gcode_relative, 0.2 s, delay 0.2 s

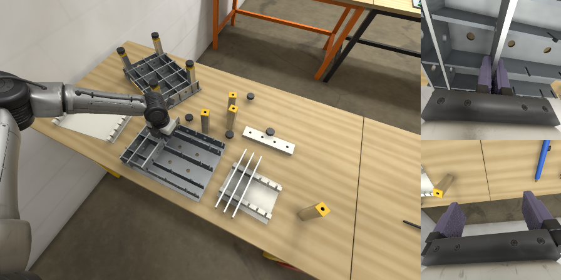R 480 -450 310, 0 0 -100, 0 -100 0, 94. L 496 333 86, 0 0 -100, -5 -100 0, 5. Base. Head 23 60. Camera 221 26 705, 46 19 -87, 39 -92 0

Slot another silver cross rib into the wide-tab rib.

T2 G91 G1 X-0.1 Y-0.2 Z-12.2 A0.0 B0.0 C0.0 S0.0
